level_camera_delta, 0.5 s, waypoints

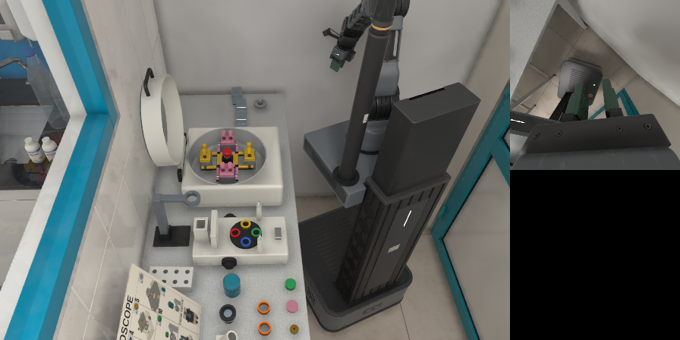R 331 1014 1476, -16 98 14, 62 -1 78, 25. Base. Camera 1228, 0 75 67, 100 0 0

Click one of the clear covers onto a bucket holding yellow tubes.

R501500499500500500500 B521500518
